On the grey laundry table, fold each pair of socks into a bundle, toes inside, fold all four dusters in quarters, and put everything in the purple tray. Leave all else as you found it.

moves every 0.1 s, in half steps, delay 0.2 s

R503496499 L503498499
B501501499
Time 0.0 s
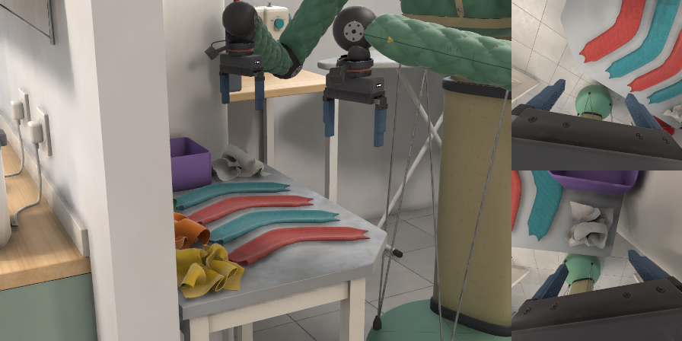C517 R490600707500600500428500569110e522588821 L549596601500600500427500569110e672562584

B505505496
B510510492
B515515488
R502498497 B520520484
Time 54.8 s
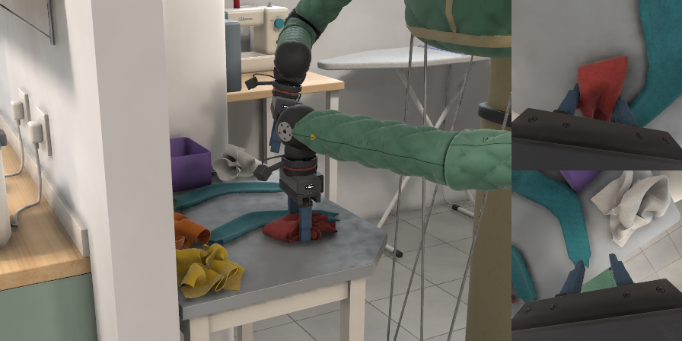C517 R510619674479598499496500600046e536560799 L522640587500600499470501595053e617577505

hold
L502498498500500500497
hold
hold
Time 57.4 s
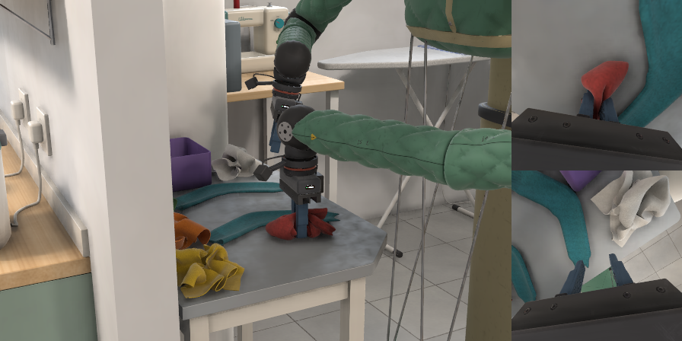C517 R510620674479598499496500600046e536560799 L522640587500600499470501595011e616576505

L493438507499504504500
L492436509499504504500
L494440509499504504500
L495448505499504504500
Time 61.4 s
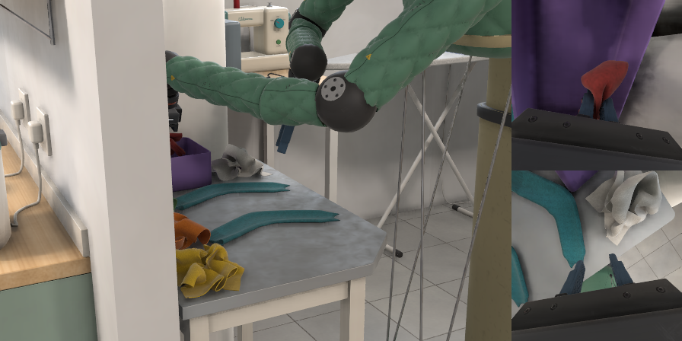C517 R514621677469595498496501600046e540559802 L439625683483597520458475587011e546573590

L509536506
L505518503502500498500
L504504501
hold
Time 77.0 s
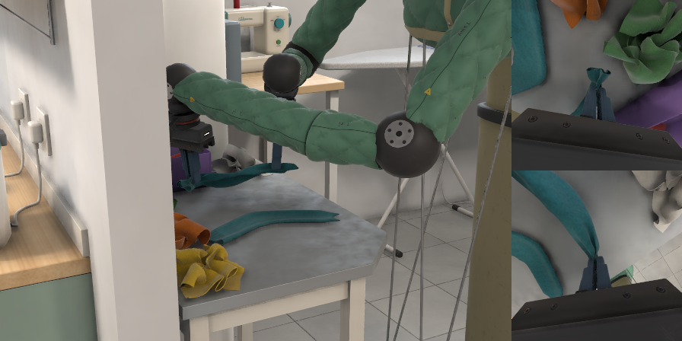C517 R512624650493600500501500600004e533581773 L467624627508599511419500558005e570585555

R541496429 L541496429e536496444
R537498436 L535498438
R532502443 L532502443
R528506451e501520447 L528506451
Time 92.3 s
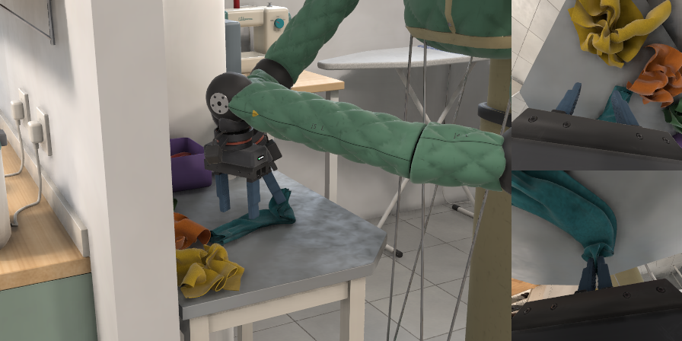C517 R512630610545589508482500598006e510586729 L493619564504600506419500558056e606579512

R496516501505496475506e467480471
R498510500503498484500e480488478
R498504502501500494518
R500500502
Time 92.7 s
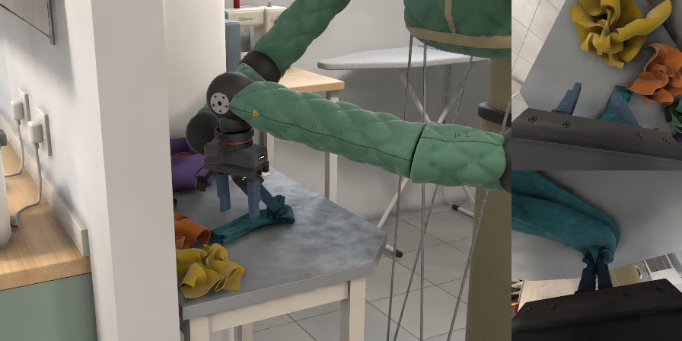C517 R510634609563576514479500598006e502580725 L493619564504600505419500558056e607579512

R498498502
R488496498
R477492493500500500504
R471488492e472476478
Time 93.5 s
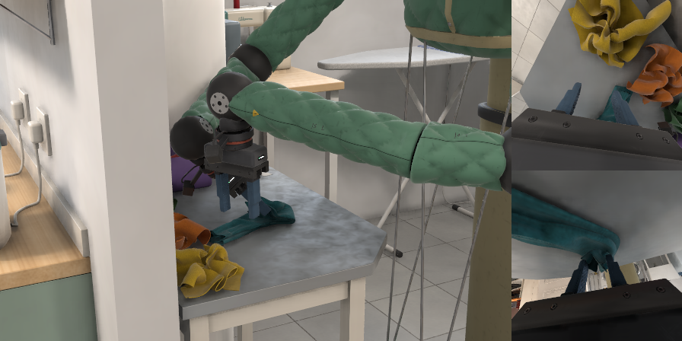C517 R504633608565575514479500598034e496575722 L493619564504600506419500558056e607579512

R499460506494500529500
R502478502496500518500
R500498500500500500500
hold
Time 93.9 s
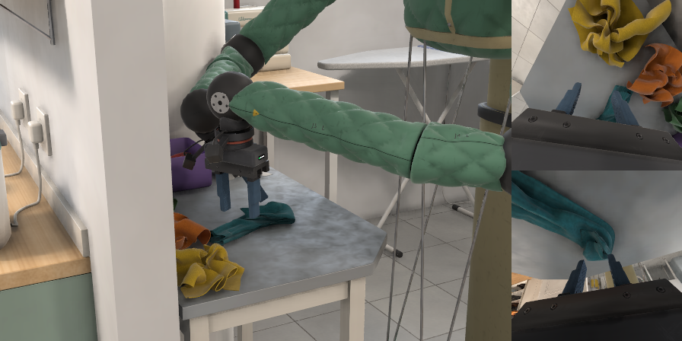C517 R503626608552585511479500598040e493570727 L493619564504600505419500558056e607579512

hold
R502498500
hold
hold
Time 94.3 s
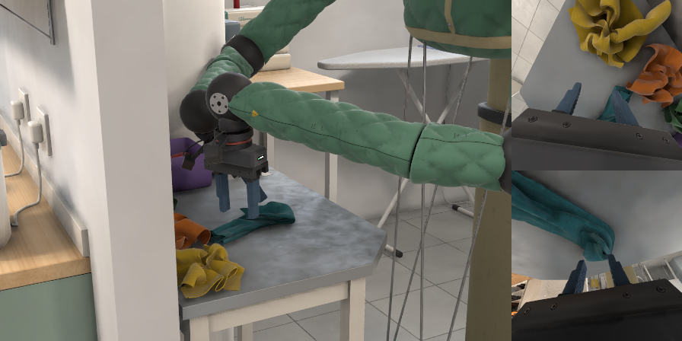C517 R502627608552585511479500598040e493570727 L493619564504600506419500558056e606579512

R504498503
R505498503497498504500e505508497
R507498506495498505500e512512500
R509500508495498505500e517516506
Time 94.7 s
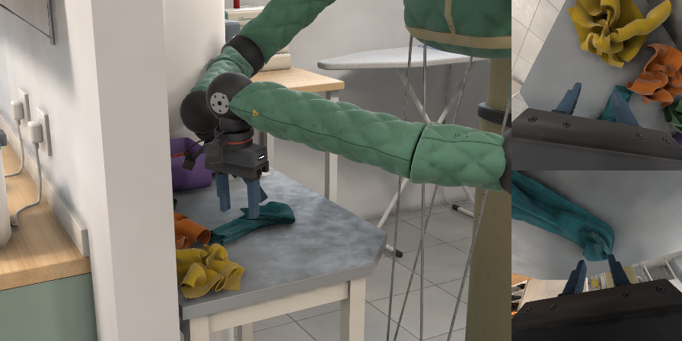C517 R503627608552585511479500598040e493570727 L493619564504600506419500558056e607579512

R510500510494498509500e521520508
R512502513492496511500e528526514
R511500517491496513500e533526519
R511498518491498514500e538528522
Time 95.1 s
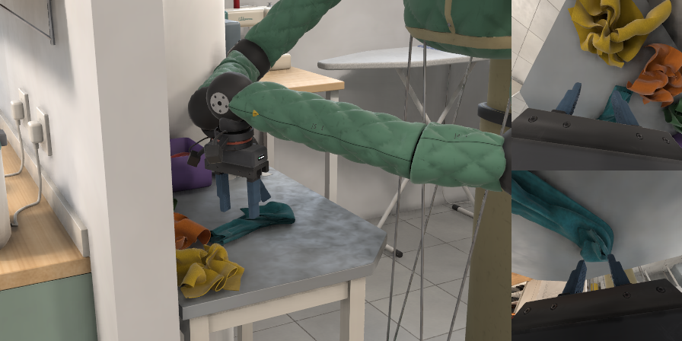C517 R504627610547588508477504597040e497574730 L493619564504600506419500558056e607579512

R510496522491498516500e542530525
R507494526490498518500e547532530
R504492529490498520500e549530532
R502490531490498520500e552528533
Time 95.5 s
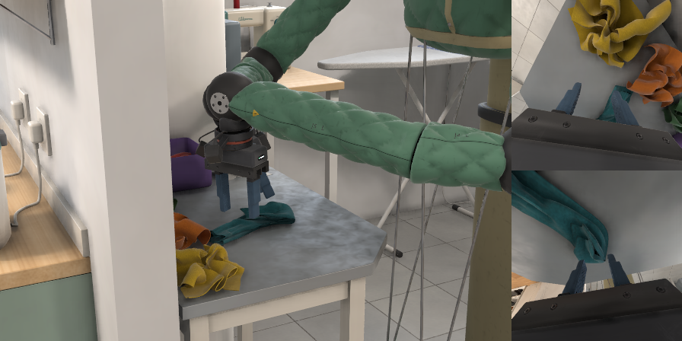C517 R506627614536593502474508596040e505579737 L493619564504600506419500558056e607579512

R499488536491500523500e556528536
R496484540491502525500e558526538
R493480545493504525500e559524541
R490476547495504525500e558520538
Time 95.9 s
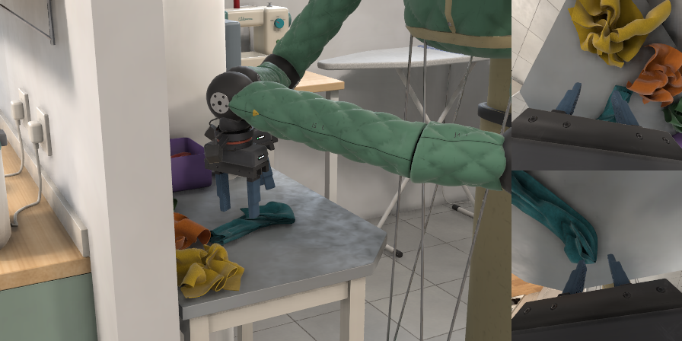C517 R506625622521598495472511595040e517586745 L493619564504600506419500558056e606579512

R490474551494504527500e558516538
R489470555496504528500e557514540
R489468555499506526500e554510537
R489466555499506524500e550508533
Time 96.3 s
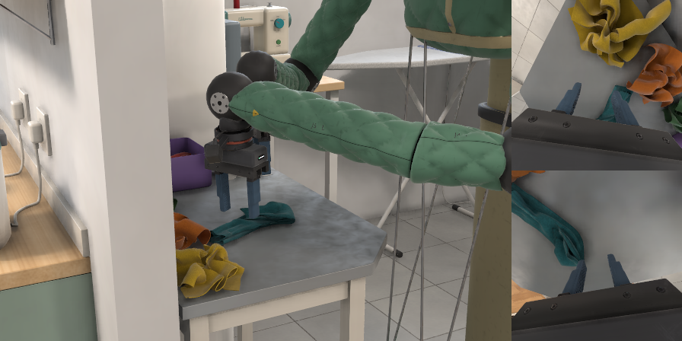C517 R503620632502599490473510596040e530590756 L493619564504600506419500558056e606579512

R489466555501506525500e549506532
R489466553501506523500e543504529
R490466549502506521500e538502526
R493470545502506519500e534500523
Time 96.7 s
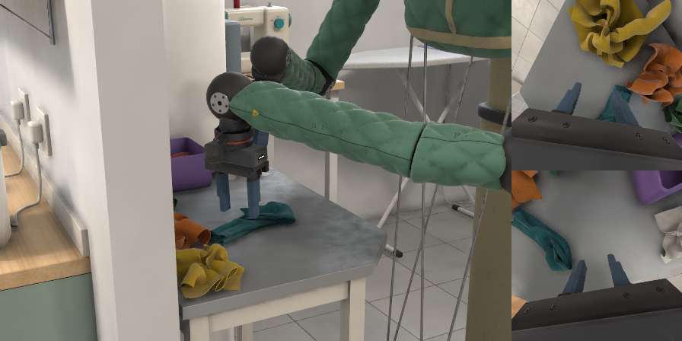C517 R500613644484598490476506597040e542591765 L493619564504600506419500558056e606579512

R494472540503504517500e529500518
R496476532503504513500e522500513
R499480524502504511500e514500509
R500484518500502508500e509500506
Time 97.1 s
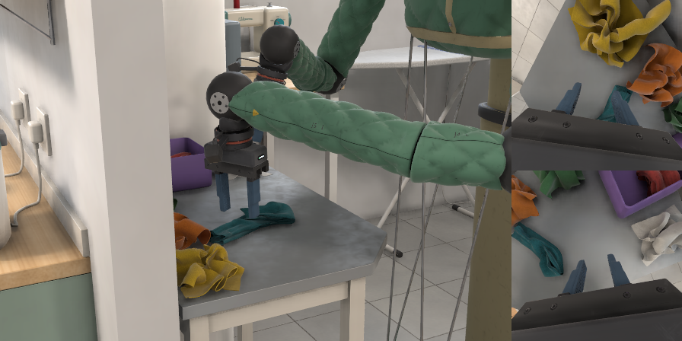C517 R498607653471595492479502598040e551591772 L493619564504600505419500558056e606579512

R500490510501502504500e504502501
R502494502e497502493
Re495502493
hold
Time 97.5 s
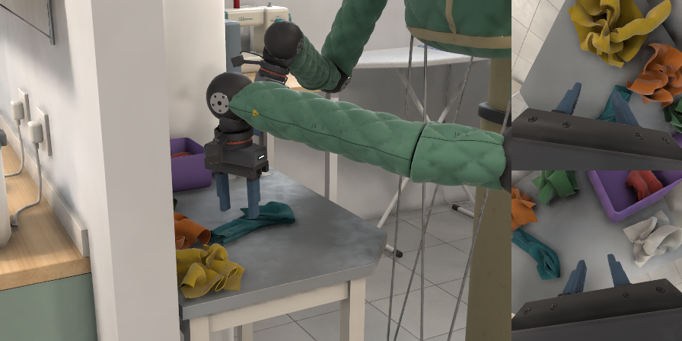C517 R498605657467594493480500598040e554591774 L493619564504600505419500558056e606579512

hold
L503498515498508502497
L506500530495516505495
L506500542494518507500
L505502546495518505500
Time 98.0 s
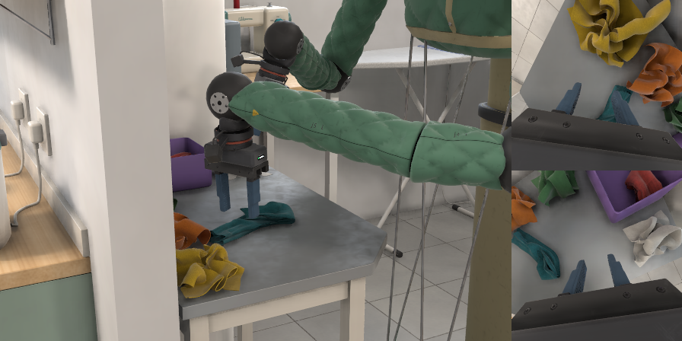C517 R498605657467594493481500598040e554590774 L493619565504600505420500560056e606579512

L506504552495518505500
L507502555495518505496
L508502559495520505500
L506504558495520505497
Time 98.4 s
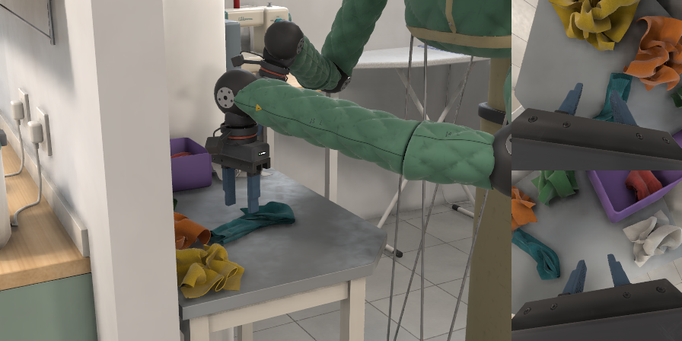C517 R498605657467594493481500598040e554590774 L494620575500600500429500570051e604580514

L507506557497518505500
L507508555496518507500
L507512555494522509500e481502512
L507516557494526509500
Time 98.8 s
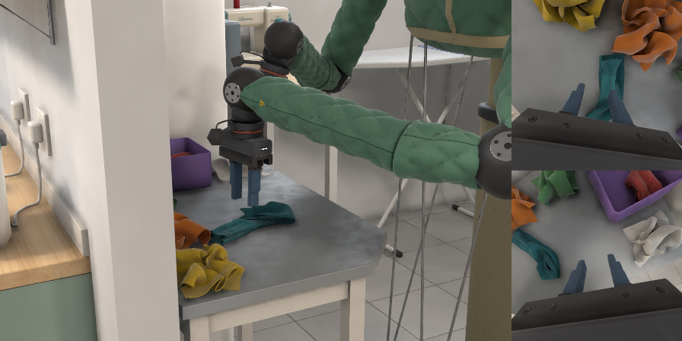C517 R498605657467594493481500598040e554590774 L495622587496600497440500580044e600582518

L507520557496528511500
L509524557496528511500
L508522549496528511500
L507516538496526511500
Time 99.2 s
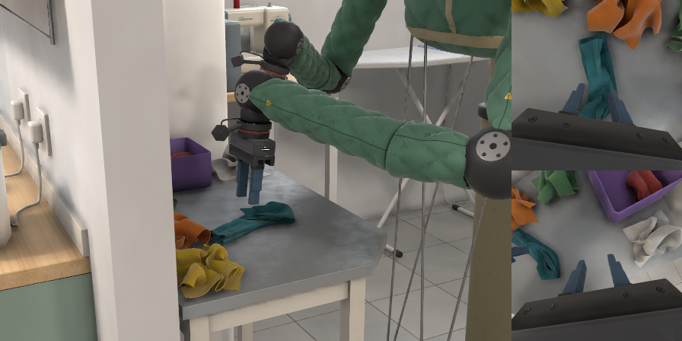C517 R498605657467594493481500598040e554591774 L496626600488599494455500589044e598583521

L504508519496516507500
hold
hold
hold
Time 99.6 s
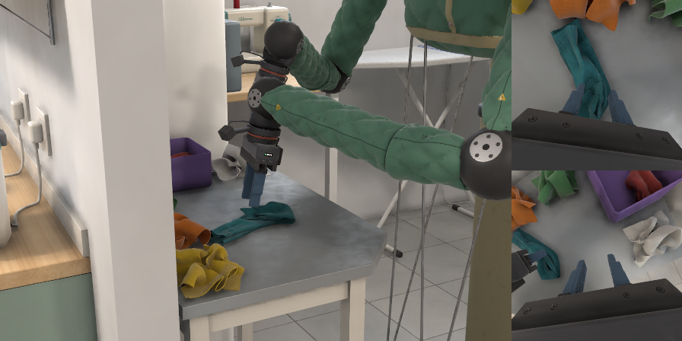C517 R498605657467594493481500598040e554591774 L497630608480598493471501596044e597584523

hold
hold
L502496498
L503496496
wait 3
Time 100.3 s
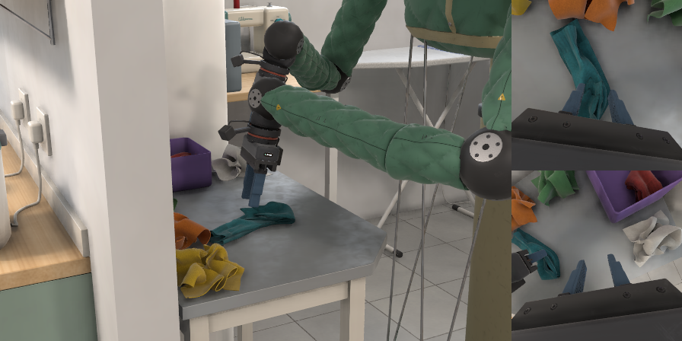C517 R498605657467594493481500598040e554591774 L497630608480598493472501596044e597583522

L504512501
L506526501
L506528499
L504522499
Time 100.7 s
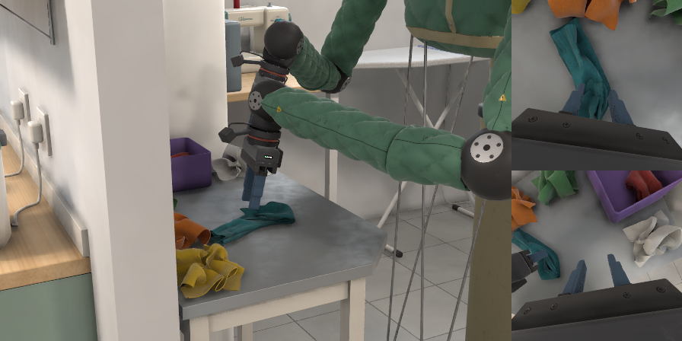C517 R498605657467594493481500598040e554591774 L497632608480598494472501596044e597584523

L502512498
hold
hold
L502496498502500500490
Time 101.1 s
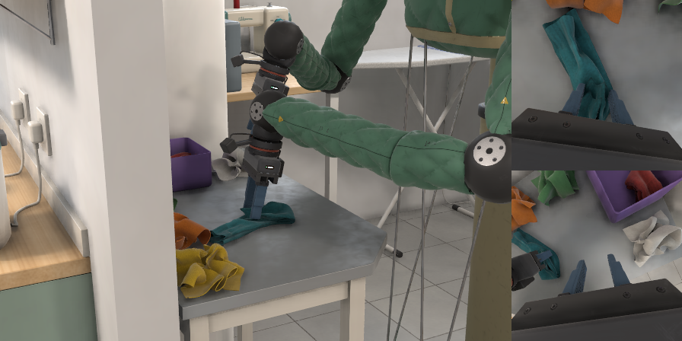C517 R498605657467594493481500598040e554591774 L497636608480598493472501596044e599585524

hold
L502498498500500500500
L502498500500500500497
Le490494498
hold
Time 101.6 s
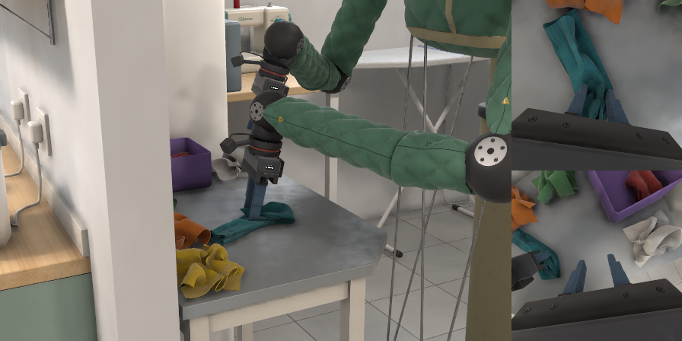C517 R498605657467594493481500598040e554591774 L497636608480598494472500596034e599585523

hold
hold
L502496498500500500490
hold
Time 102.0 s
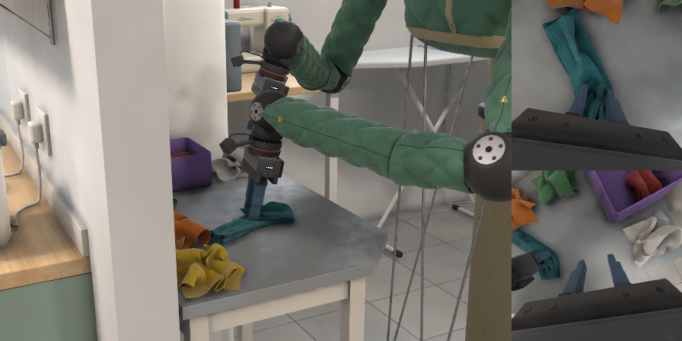C517 R498605657467594493481500598040e554591774 L497636608480598494472500596031e598584523

hold
hold
L502498498500500500490
hold
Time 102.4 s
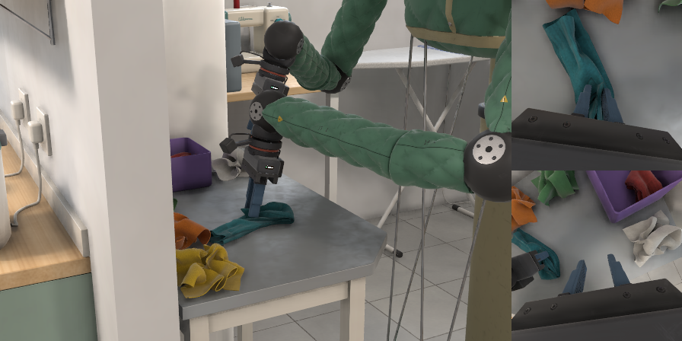C517 R498605657467594493481500598040e554591774 L497636608480598494472500596021e598584523

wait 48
L502498500500500502494
L502498500500500502494
L504498501500500500494
L502496498
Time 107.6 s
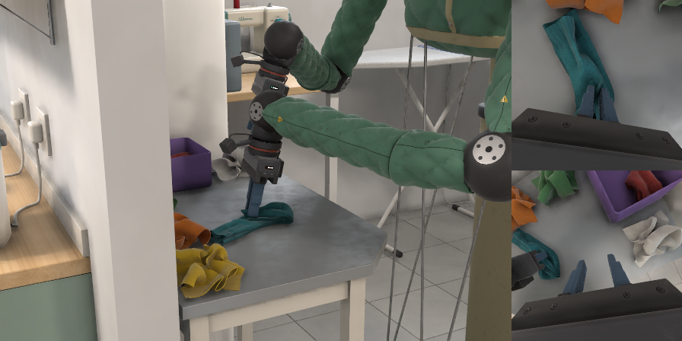C517 R498605657467594493481500598040e554591774 L497636608480598494472500596011e598584523

hold
hold
hold
hold
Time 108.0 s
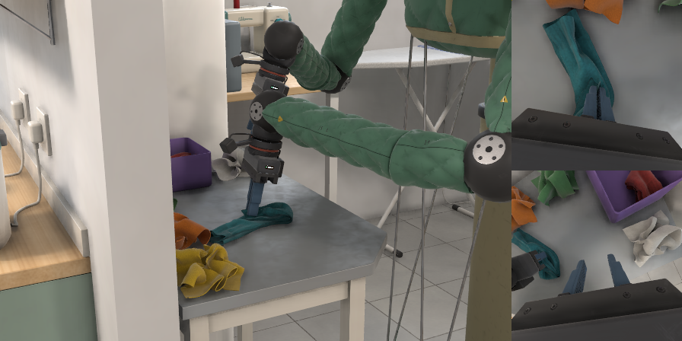C517 R498605657467594493481500598040e554591774 L497636608480598494472500596003e598584523

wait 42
L504496499500498500500
L508490500500494500500
L511486498500490500500
L513486498500488500500
L515490499500488500500
L516496501500488500500
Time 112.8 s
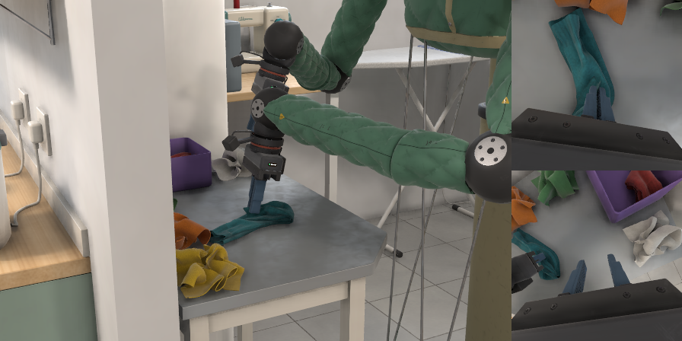C517 R498605657467594493481500598040e554591774 L498635607481598493467500594003e599585523

L514502501500488502500
L510506500500488502500
L507504497500490500507
L504500499
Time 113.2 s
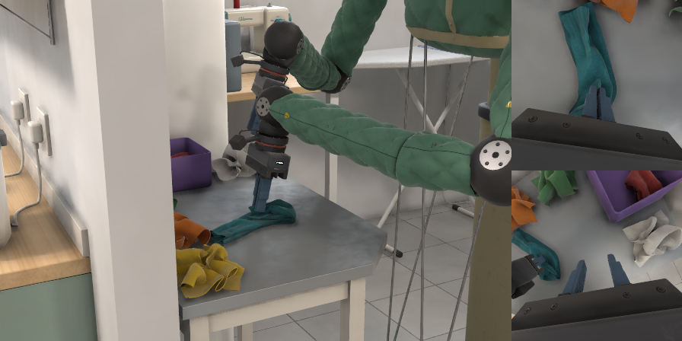C517 R498605657467594493481500598040e554591774 L501634608481598491459500591003e601587524

hold
hold
L502498498500500500511
hold
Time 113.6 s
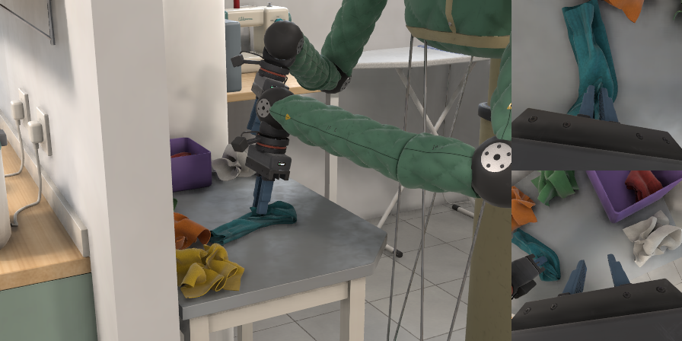C517 R498605657467594493481500598040e554591774 L501635607481598490455500589010e602588525

hold
hold
L502488498500498498506
L499472496503492496500
L495462493506488493506
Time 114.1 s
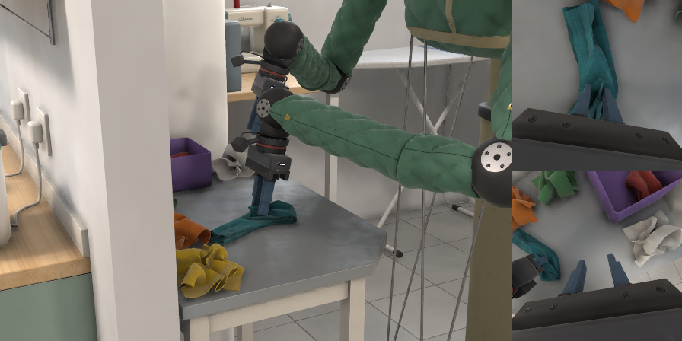C517 R498605657467594493481500598040e554591774 L501635607482598490455500589027e602588525

L493458486506486493500
L486468479506482489503
L477486471511478486500e482496507
L468500459515476485503
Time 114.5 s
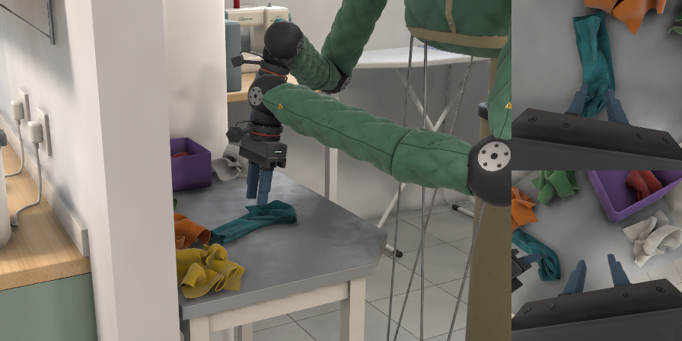C517 R498605657467594493481500598040e554591774 L500628605487599493447500585036e601588526

L457506448516476483500
L451508441516476483503
L447508438515474485500
L454508444515474485503
